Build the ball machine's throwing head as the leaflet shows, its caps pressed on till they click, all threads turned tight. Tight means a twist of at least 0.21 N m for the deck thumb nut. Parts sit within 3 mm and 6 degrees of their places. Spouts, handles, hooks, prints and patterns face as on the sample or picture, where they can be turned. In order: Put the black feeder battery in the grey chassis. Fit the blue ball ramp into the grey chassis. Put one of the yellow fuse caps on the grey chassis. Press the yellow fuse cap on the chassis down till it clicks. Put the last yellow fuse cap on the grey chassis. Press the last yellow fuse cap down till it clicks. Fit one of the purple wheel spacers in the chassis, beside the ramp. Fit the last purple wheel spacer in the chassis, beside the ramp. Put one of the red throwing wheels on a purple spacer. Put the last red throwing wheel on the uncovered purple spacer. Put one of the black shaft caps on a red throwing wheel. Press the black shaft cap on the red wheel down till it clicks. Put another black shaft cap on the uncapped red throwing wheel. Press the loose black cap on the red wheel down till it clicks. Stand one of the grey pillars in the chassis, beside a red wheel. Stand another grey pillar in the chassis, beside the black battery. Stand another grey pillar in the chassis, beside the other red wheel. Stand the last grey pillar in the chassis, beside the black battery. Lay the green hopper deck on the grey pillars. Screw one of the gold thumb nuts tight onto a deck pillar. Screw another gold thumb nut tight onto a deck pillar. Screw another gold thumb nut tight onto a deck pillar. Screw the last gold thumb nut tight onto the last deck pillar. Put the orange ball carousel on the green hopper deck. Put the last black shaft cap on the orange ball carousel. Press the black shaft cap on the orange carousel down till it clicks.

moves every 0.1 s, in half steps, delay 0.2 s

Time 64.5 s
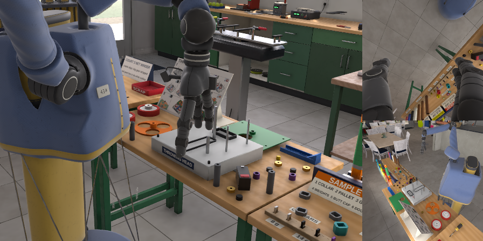C522 R510601488500600501533500594152t500408677i515590678m485590678e400497495

R498496504
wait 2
R498498502e504502492
Re503498490
hold
Re503496490
Re505494488
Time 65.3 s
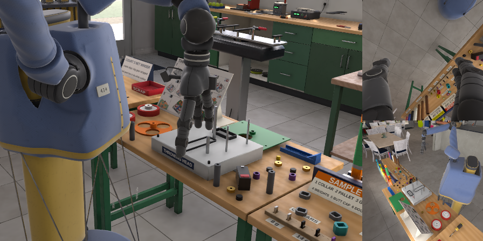C522 R510601488500600501533500594152t500408677i515590678m485590678e400496495

Re505490486
Re505492484
R500498502e505490484
Re507488484
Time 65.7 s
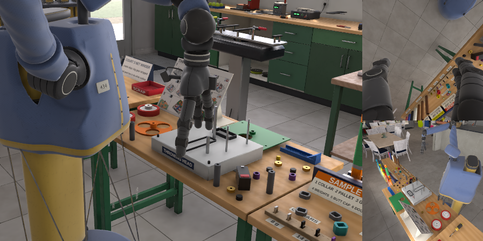C522 R510601488500600501533500594152t500408677i515590678m485590678e400493493

Re505488484
Re505486482
Re507486480
R498498504e507482480
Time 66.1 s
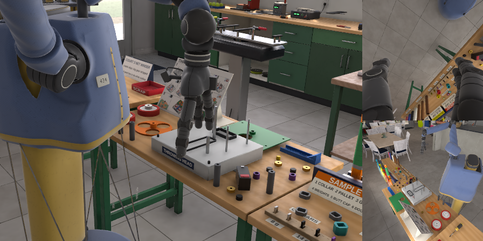C522 R510601488500600501533500595152t500408677i515590678m485590678e401490490

Re507482480
Re509482481
Re509482481
R498498502e509482481
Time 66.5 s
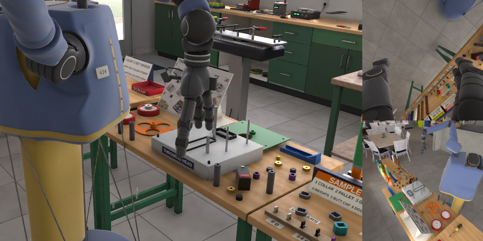C522 R510601488500600501533500594152t500408677i515590678m485590678e403485487

Re509482479
Re509482479
Re511480481
Re511480483
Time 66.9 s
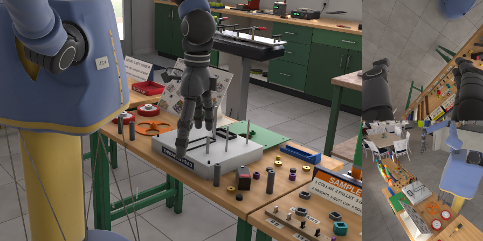C522 R510601488500600501533500594152t500408677i515590678m485590678e405480484

Re511482483
Re511482483
Re511482483
Re511482483
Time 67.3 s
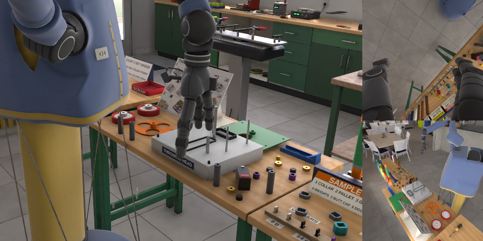C522 R510601488499600501533500594152t500408677i515590678m485590678e407475481

Re511482483
Re513482483
Re513482485
Re513482485
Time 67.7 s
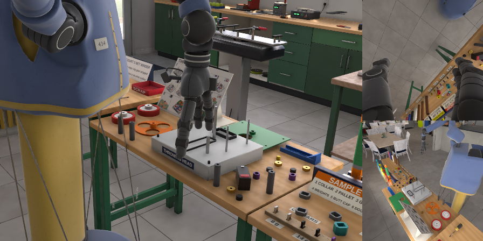C522 R510601488500600501533500594152t500408677i515590678m485590678e409470479

Re513482485
Re513482485
Re513482485
Re513482485
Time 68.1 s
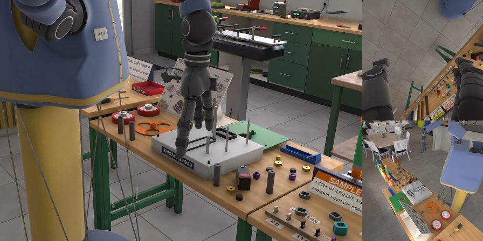C522 R510601488499600501533500594152t500408677i515590678m485590678e412465476

Re515482485
Re515482487
Re515484487
Re515484487
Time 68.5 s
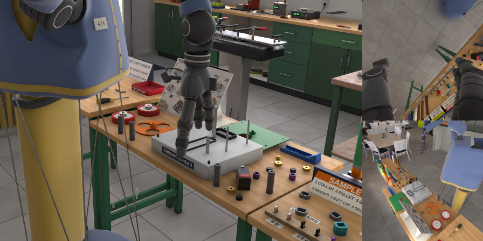C522 R510601488499600501533500594152t500408677i515590678m485590678e416460474

Re515482487
Re513484489
Re512488491
Re510492491
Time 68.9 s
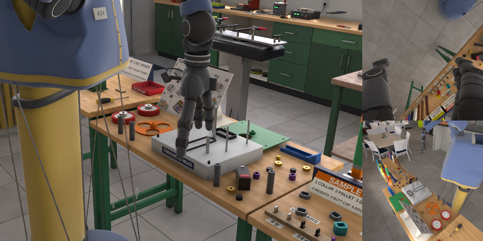C522 R510601488500600501533500594152t500408677i515590678m485590678e419455472

Re510492491
Re510494491
Re508496494
R498494504e506496496
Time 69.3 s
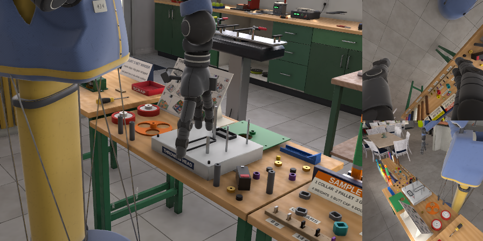C522 R510601488500600501533500594152t500408677i515590678m485590678e421452471

Re506498496
hold
R498496502e504502496
hold
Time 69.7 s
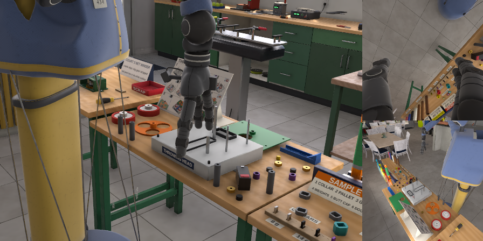C522 R510601488500600501533500594152t500408677i515590678m485590678e422451471

hold
hold
hold
B500500501
B499499506
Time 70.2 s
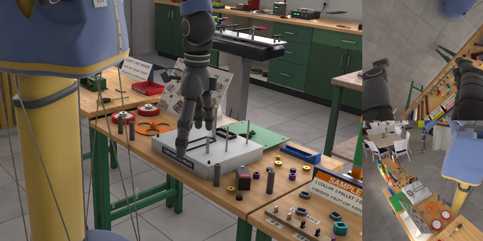C522 R510601488500600501533500594152t500408677i515590678m485590678e422451471

B498498516
B497496527
B495495536
B494493545
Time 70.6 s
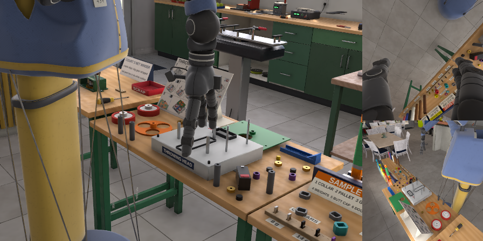C522 R518601494500600501528499596152t500408677i515590678m485590678e429451471

B493492555
B492491562
B491490569
B491489574
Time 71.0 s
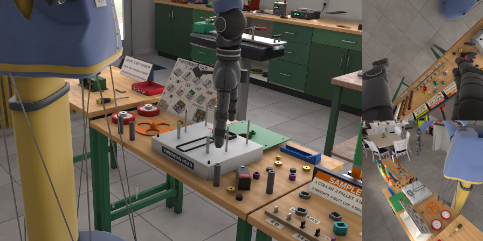C522 R535601510500600501514499599152t500408677i515590678m485590678e452451476

B491488579
B490488581
B490488584
B490488584
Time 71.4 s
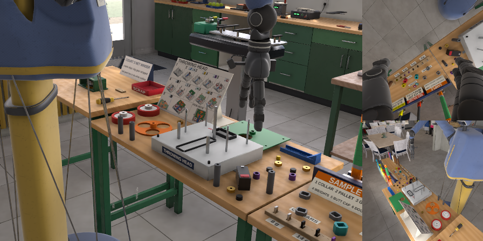C522 R561601545499600500488500599152t500408677i515590678m485590678e485450490

B490487584
B490488582
B490489577
B491490571
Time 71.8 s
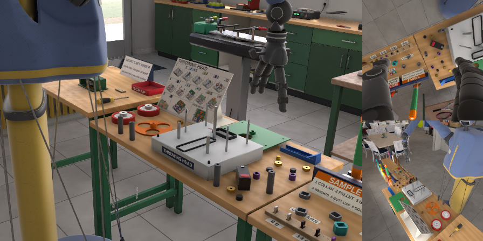C522 R575601580499600500468500595152t500408677i515590678m485590678e517450512

B492490567
B493491560
B493492551
B494494542
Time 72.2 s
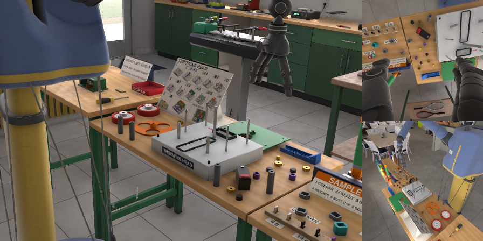C522 R582601616499600500448500586152t500408677i515590678m485590678e537450535

R496496500 B496495532
B497497522
B499499512
hold
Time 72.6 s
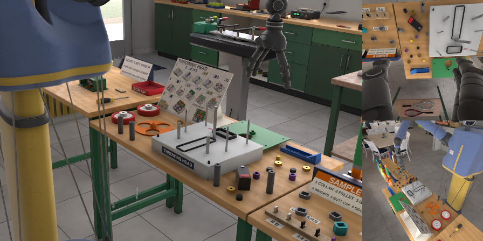C522 R582601629499600500442500581152t500408677i515590678m485590678e546450548

hold
hold
hold
hold
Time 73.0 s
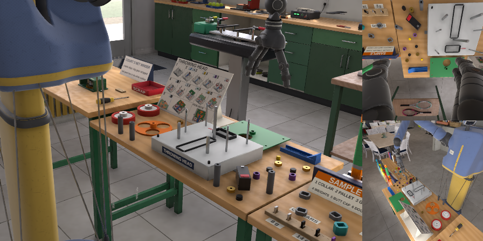C522 R582601631499600500441500581152t500408677i515590678m485590678e546451549

hold
R498496500
R500494496
R500492494
R500492494
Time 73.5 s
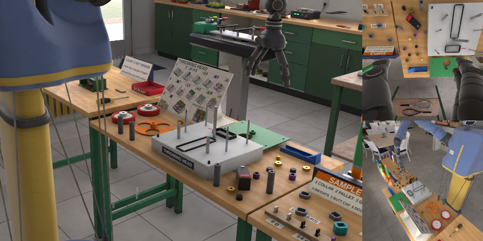C522 R583601631499600500441500581152t500408677i515590678m485590678e546450549

R500490492502500500500
R501490490
R501488490
R503488490502500500500
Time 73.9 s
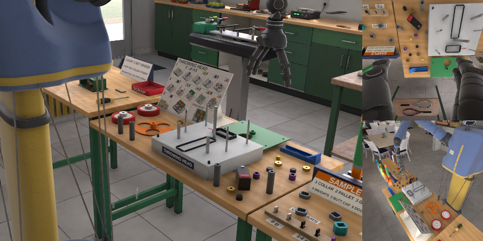C522 R583599629499600501441499581152t500408677i515590678m485590678e545451546

R503488488
R503488484502500500500e491498480
R505486482
R505484482502498498500
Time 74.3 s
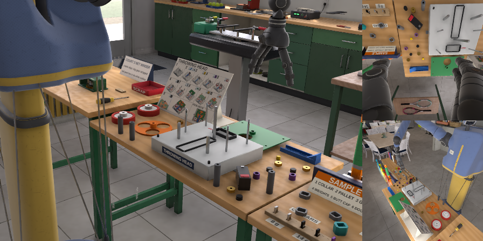C522 R585598626499600503441497581152t500408677i515590678m485590678e543450542

R505486482502498498500
R505484480
R505484478502500500500
R505484476504498500500
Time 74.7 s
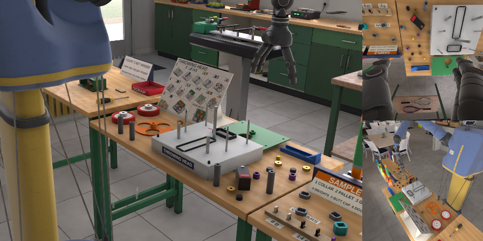C522 R586595623500600504440497580152t500408677i515590678m485590678e540450537

R504486474e486504469
R504486472502498498500e487500475
R504486472502498498500e485500475
R502488470502496498500
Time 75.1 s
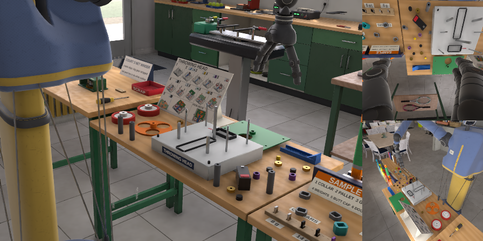C522 R588593617500600506439495579152t500408677i515590678m485590678e537450531

R502490466502496498500
R504488464500496498500
R504490462500496498500
R502492462500494498500
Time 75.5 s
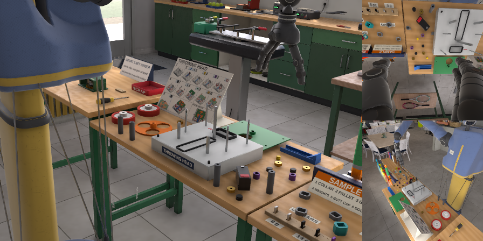C522 R589591610501600508437494578152t500408677i515590678m485590678e533451524

R500494462500494496500e482506471
R498494460500494496500e482504473
R498496460500494498500
R498496458500492498500
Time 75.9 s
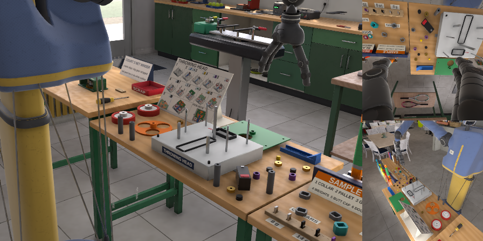C522 R590590602503600509434495575152t500408677i515590678m485590678e528452517

R497498456498492496500
R495500456498492496500
R494502458498492498500
R492504458500492498500
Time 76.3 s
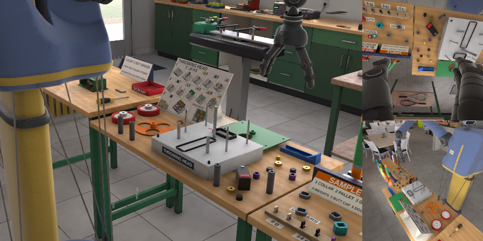C522 R590590592504600509429497571152t500408677i515590678m485590678e523453510

R490504459500492498500e480522465
R490506461500490498500e482524467
R490508463498490498500e484524469
R488510465500490498500e484526471
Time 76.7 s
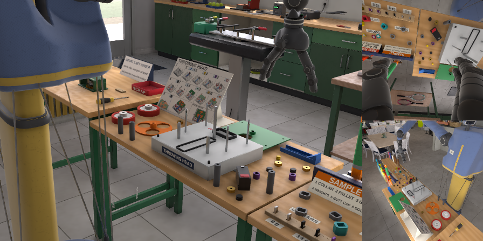C522 R589592583505599510425497566152t500408677i515590678m485590678e518457503

R486510467500488500500e482526469
R484512467500488500500e484528471
R484514469500488498500e484532471
R482516471500488498500e486532473
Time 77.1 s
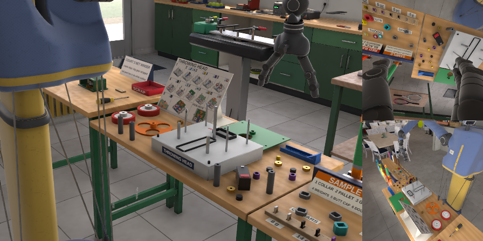C522 R587594577505599510420498560152t500408677i515590678m485590678e514461496

R481518475500486500500e486534471
R481520477500486500500e488536473
R481520481500486500500e488538473
R481522483502486500500e489538475
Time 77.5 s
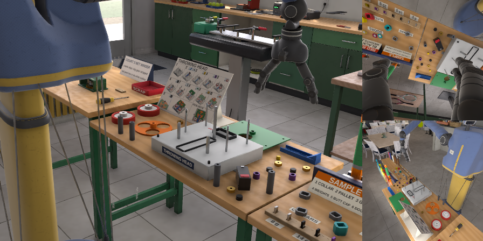C522 R584599571504599511415498552152t500408677i515590678m485590678e510467490

R479524485502484500500e491540477
R479524487500484500500e491540477
R479524491500484500500e493542478
R480526493502482500500e493542480
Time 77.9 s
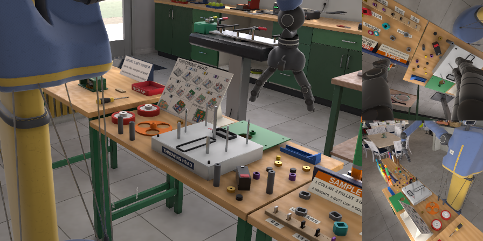C522 R580605567503599513409497541152t500408677i515590678m485590678e507474485

R480524495502482500500e493542480
R478526499502482500500e495544482
R478528501502482500500e497540486
R478528503502480500500e502540492
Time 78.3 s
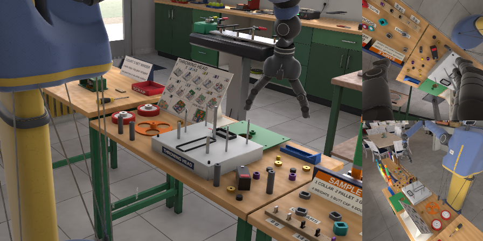C522 R577610566501599515405497530152t500408677i515590678m485590678e506482481

R478528505502480500500e502540492
R478526507502480500500e502540492
R480526509502478498500e502540492
R481528511500478498500e504542492
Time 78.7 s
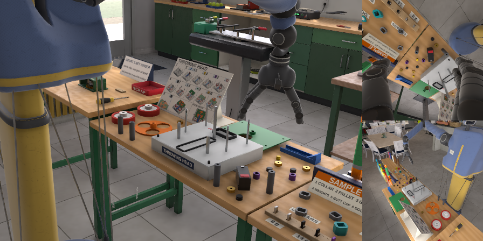C522 R573617567499599516401496516152t500408677i515590678m485590678e505490479

R481528511500478498500e508538500
R481526513500478500500e506536496
R481526513502478500500e504534496
R483524515502476498500e508532502
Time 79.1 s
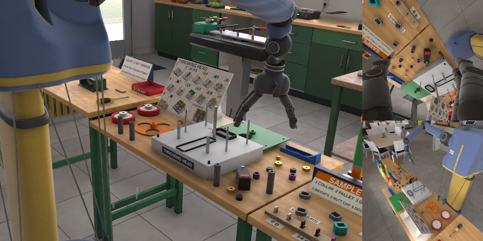C522 R570623569497599517400497500152t500408677i515590678m485590678e506498478

R481526517500476498500e510532501
R483524519500476498500e510534501
R485522519500476498500e510532501
R485520519500476498500e512530505
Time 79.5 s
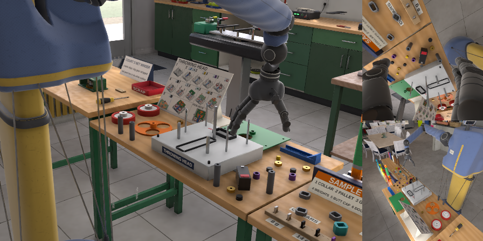C522 R566629573495598517402499481152t500408677i515590678m485590678e508505478

R485520519500476496500e510526503
R485520519502476496500e508524504
R485516521502474498500e512522507
R487516521500474498500e517518509
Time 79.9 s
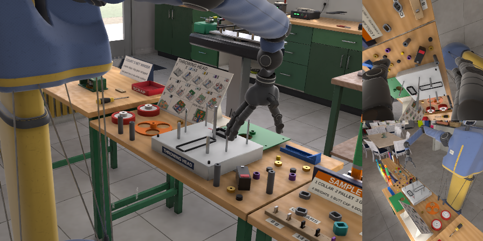C522 R564634576495598517406501465152t500408677i515590678m485590678e510510479

R489516521500476496500e517520511
R489514521500476496500e517520511
R489512521500476496500e517518511
R489510519500476496500e517516511
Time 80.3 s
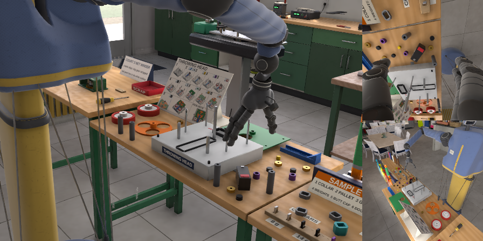C522 R562638580494598516414503449152t500408677i515590678m485590678e513514481

R489510519498476496500e517514513
R491508519498476498500e517512515
R491510519500476498500e517512515
R493508518500478496500e515510511
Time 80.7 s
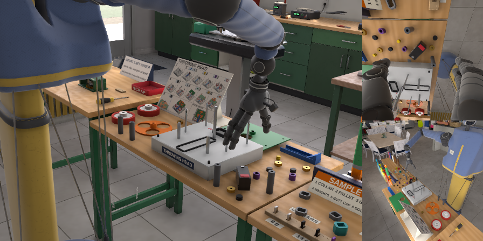C522 R560641585493599514426504433152t500408677i515590678m485590678e517517484

R493506516498478496500e515510511
R493504516498478496500
R493504516498478496500
R495502514498478496500
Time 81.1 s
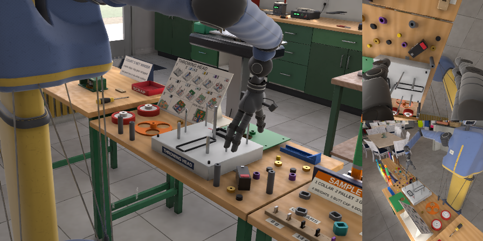C522 R560643588493599512437505423152t500408677i515590678m485590678e520520487

R497502512498480496500
R497502512498480496500
R497502512498480496500
R497500510498480498500
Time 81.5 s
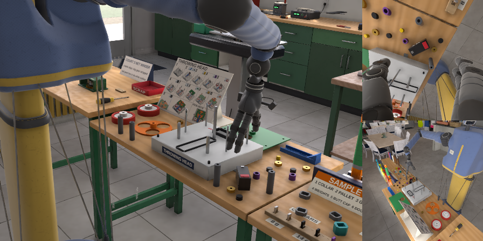C522 R559644591494599510451506413152t500408677i515590678m485590678e523522489

R497500510498482498500
R499498510498482496500
R498498508498484496500
R498498506498484496500
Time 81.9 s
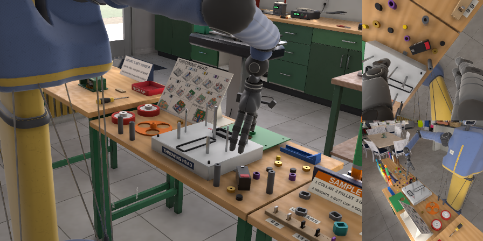C522 R559645593495600508463505407152t500408677i515590678m485590678e526523492

R498498506498484496500
R498496506498484498500e513492509
R500496506498486498500
R502496506498486498500
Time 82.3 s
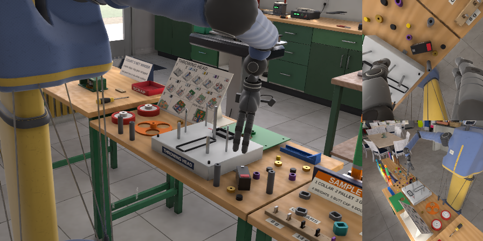C522 R559645594496600506474504404152t500408677i515590678m485590678e528524493

R498498504498486498500e513492509
R498496504498488496500
R500494504498488496500
R500494502498488498500e513484509
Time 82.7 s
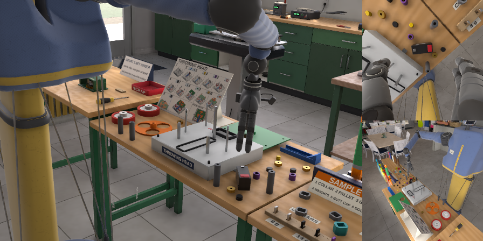C522 R560645594497600504483503402152t500408677i515590678m485590678e530522495

R498496502498490498500e515476511
R502496504498490498500
R500496502498490498500
R500494502498492498500
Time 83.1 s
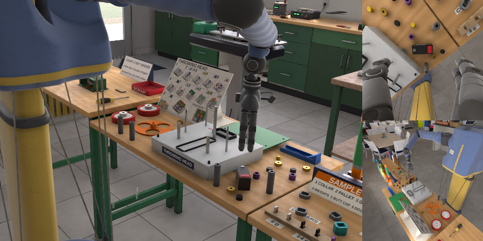C522 R561645595498600502491502400152t500408677i515590678m485590678e532519497

R498496500498494498500
R498496502498494498500
hold
R498496502500496500500e504494502
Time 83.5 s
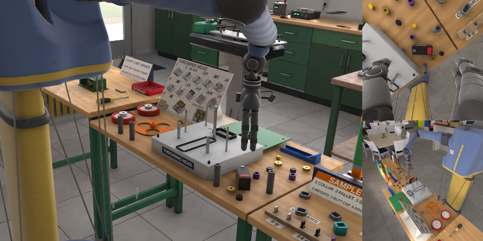C522 R561644595500600501497501400152t500408677i515590678m485590678e533519498

R498496500500496500500
hold
hold
hold
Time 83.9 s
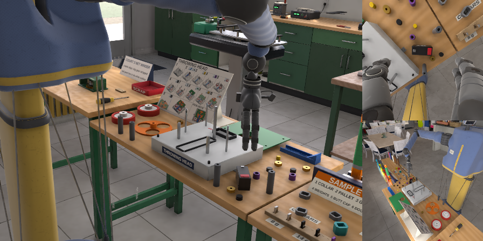C522 R562644595500600500499500400152t500408677i515590678m485590678e533518499

hold
hold
R496494502
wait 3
R496512500t500507500i500494500m500494500
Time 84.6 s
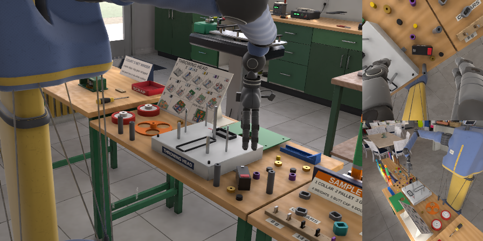C522 R561644595500600500499500400152t500408677i515590678m485590678e533518499

R496530500t500512500i500488500m500488500
R496554500t500511500i500489500m500489500
R498570500t500509499i500490499m500490499
R496580500500500498500t500507499i500491499m500491499
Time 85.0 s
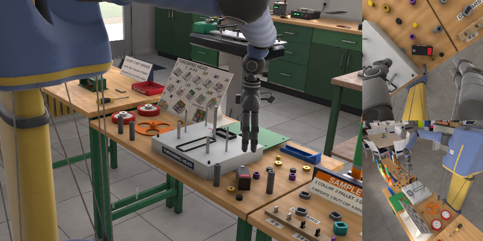C522 R561648595499600500499500400141t500417677i515581679m485581679e535519501

R496580500t500506500i500496500m500496500e524512529
R496570498500500498500t500500501e522510529
R498554500500500498500t500504502i500493501m500493501e513520519
R496538498t500499500i500497500m500497500e504522508
